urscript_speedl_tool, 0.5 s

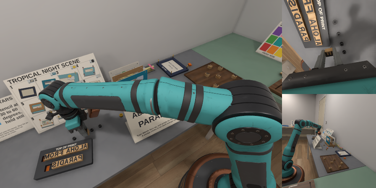R -290 552 298, 11 99 -11, -34 14 93, 24. Base. Camera 632, -4 73 68, 100 6 0

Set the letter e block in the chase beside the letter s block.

speedl(in_tool([0.241, -0.080, 0.018, 0.05, 0.08, 0.11]), a=5)
rq_move(255)
set_base([0.000, 0.000, 0.000])
